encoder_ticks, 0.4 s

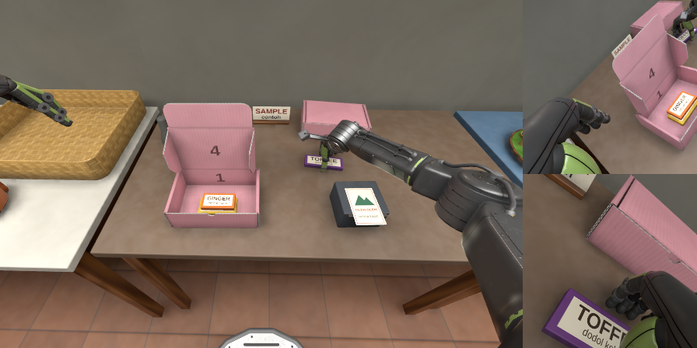R joints 69 27 -84 59 45 -52 56, 670 -212 14, 0 0 -100, 99 -17 0, 66, tips 15 7 124, 21 87 125, 4 88 125, -12 87 121, -28 84 109. L joints 93 88 -64 106 110 -82 0, 393 378 345, -7 -15 -99, -90 43 0, 96, tips 15 12 123, 21 -104 125, 4 -107 125, -13 -107 122, -28 -103 103. Torso joints 426. Base. Head 0 49. Camera 101 2 592, 66 0 -75, 0 -100 0
2828,2359,1098,2719,2561,1455,2681,66,15,7,124,21,87,125,4,88,125,-12,87,121,-28,84,109,3108,3047,1325,3253,3298,1119,2050,96,15,12,123,21,-104,125,4,-107,125,-13,-107,122,-28,-103,103,426,0,0,2048,2049,2602

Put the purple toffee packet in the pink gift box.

2827,2358,1098,2716,2566,1454,2677,53,15,14,124,21,79,125,4,82,126,-12,80,122,-28,77,109,3108,3048,1325,3253,3298,1119,2050,96,15,12,123,21,-105,124,4,-106,126,-13,-107,122,-28,-105,102,426,0,0,2048,2049,2602
